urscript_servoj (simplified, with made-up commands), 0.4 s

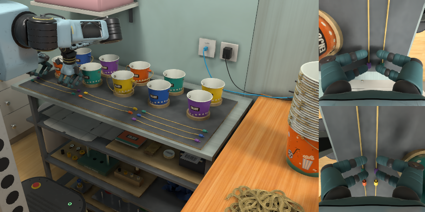R joints 82 15 -111 99 -102 64 -92, 380 16 32, 0 8 -100, 100 -1 0, 15, tips 19 -16 109, 19 16 109, -19 16 109, -19 -15 109. L joints 81 64 -110 117 -105 62 -124, 384 235 32, 0 -9 -100, -100 0 0, 15, tips 19 16 109, 19 -16 109, -19 -16 109, -19 16 109. Torso joints 647. Base. Camera -575 -1047 707, 75 44 -50, 51 -86 1
right: servoj([1.4337, 0.2673, -1.9368, 1.7297, -1.7746, 1.1140, -1.6115])
right: rq_move(220)
right: set_thumb([0.019, -0.016, 0.109])
right: set_index([0.019, 0.016, 0.109])
right: set_middle([-0.019, 0.016, 0.109])
right: set_ring([-0.019, -0.015, 0.109])
left: servoj([1.4065, 1.1176, -1.9279, 2.0415, -1.8341, 1.0871, -2.1578])
left: rq_move(221)
left: set_thumb([0.019, 0.016, 0.109])
left: set_index([0.019, -0.016, 0.109])
left: set_middle([-0.019, -0.016, 0.109])
left: set_ring([-0.019, 0.016, 0.109])
set_torso([0.647])
set_base([0.000, 0.000, 0.0000])

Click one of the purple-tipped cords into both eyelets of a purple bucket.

right: servoj([1.4232, 0.2672, -1.9401, 1.7137, -1.7783, 1.0996, -1.6308])
right: set_index([0.019, 0.016, 0.110])
right: set_ring([-0.019, -0.016, 0.109])
left: servoj([1.3954, 1.1026, -1.9298, 2.0186, -1.8390, 1.0729, -2.1618])
left: set_thumb([0.019, 0.015, 0.109])
left: set_index([0.019, -0.015, 0.109])
set_base([0.000, 0.000, -0.0002])
